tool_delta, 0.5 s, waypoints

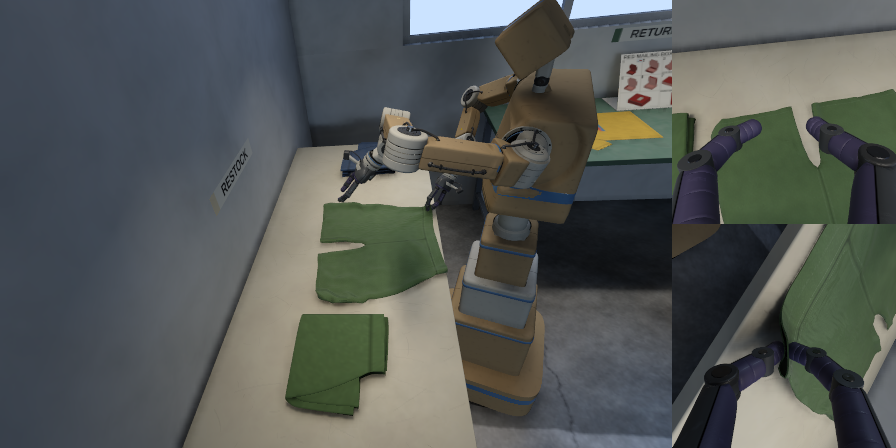R 289 957 1229, -56 74 -37, -62 -67 -41, 0, tips 0 -6 147, 0 9 147. L -56 680 995, -65 75 12, 18 0 98, 39, tips 0 28 146, 0 -28 147. Base. Camera 1790, -7 63 77, 99 11 0

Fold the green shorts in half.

R517513511500508492501t500533477i500454466 L500500499500500500499t500500500i500500500 B512506445
